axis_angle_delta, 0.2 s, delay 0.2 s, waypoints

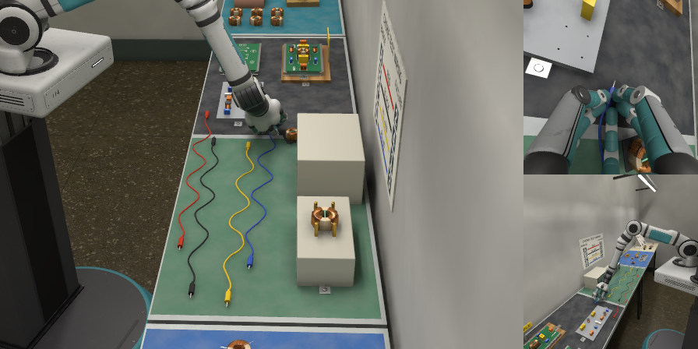R 531 411 20, -1 69 -72, 96 -20 -21, 15, tips 0 -15 146, 15 -5 147, 9 13 147, -8 13 146, -14 -6 146. Base. Camera 1148 -1271 1037, -30 78 -55, 94 35 -1

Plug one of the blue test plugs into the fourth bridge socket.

position: 0.0 0.1 -0.1; rotation: 0.45 0.89 0.08 0.4; gripper: 0.6; thumb: 0.0 0.3 -0.2; index: -0.6 0.2 -0.3; middle: -0.4 -0.5 -0.3; ring: 0.1 -0.4 -0.2; little: 0.3 0.2 -0.2
base: -0.1 0.0 0.0
